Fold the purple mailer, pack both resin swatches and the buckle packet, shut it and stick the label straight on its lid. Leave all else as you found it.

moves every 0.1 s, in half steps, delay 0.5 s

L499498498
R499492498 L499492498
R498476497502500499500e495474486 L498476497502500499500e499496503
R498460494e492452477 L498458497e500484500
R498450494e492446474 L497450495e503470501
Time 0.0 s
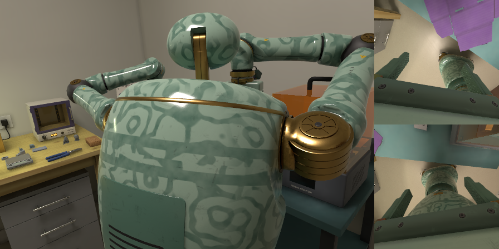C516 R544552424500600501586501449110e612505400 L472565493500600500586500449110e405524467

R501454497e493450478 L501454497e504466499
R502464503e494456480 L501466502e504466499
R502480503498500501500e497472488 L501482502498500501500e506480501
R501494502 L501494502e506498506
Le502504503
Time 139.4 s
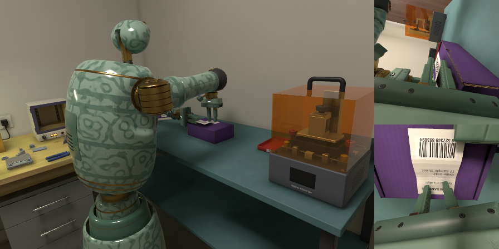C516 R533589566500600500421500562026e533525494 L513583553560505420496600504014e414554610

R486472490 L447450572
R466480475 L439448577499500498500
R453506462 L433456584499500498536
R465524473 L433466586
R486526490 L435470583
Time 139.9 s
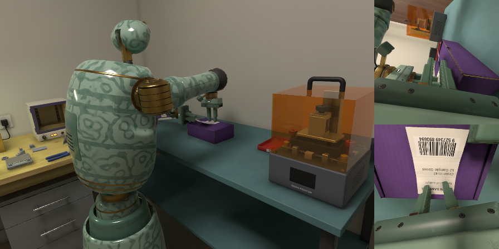C516 R533589566500600500421500562026e533525494 L509581559560506420496600504014e409552611

R498516497 L441474574
R499506498 L450478562
R494488494 L473488538
R488470489 L492494513
R469480475
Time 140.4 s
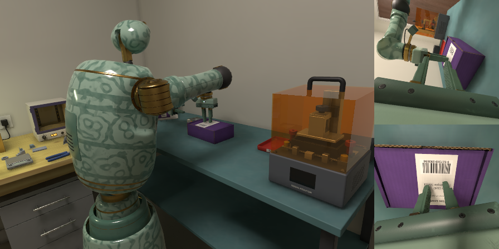C516 R526588561500600500421500561026e538523489 L493570580560505420497600504047e393543612

R452508465
R465526473
R486526490
R498516497
R500504500501500502540
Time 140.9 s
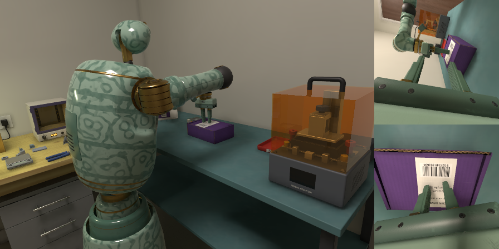C516 R524585559500600500421500561026e539521488 L483566593560505420497600504050e387540611

R504472502498500501540
R511434509498500501534 L500500500
R526404524
R539398536
R545408542
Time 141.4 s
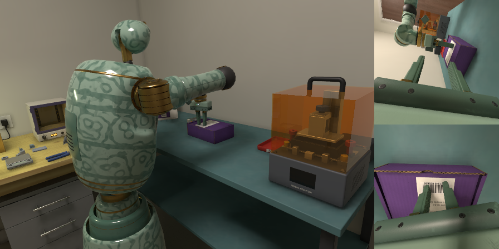C516 R518589555501600500421500561031e540523486 L483566593560505420497600504050e387540611

R542424537
R525454522502500499500
hold
hold
hold
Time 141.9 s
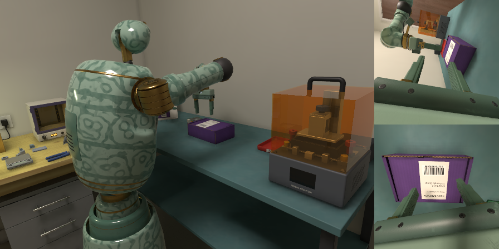C516 R523572559500600500421500561080e537513488 L483566593560505420497600504050e387540611

hold
hold
hold
hold
hold
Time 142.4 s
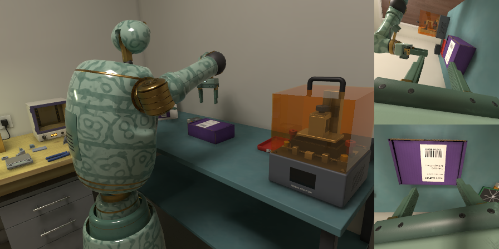C516 R529562564500600500421500561080e532508491 L483566593560505420497600504050e387540611

hold
hold
hold
hold
hold
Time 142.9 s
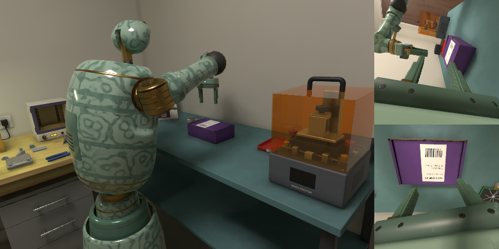C516 R529562564500600500421500561080e532508491 L483566593560505420497600504050e387540611

hold
hold
hold
hold
hold
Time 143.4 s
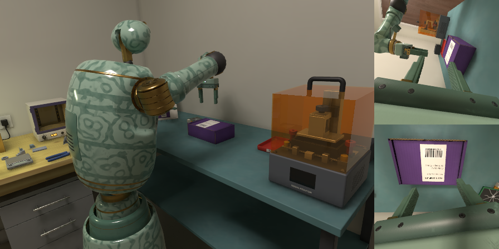C516 R529562564500600500421500561080e532508491 L483566593560505420497600504050e387540611

done
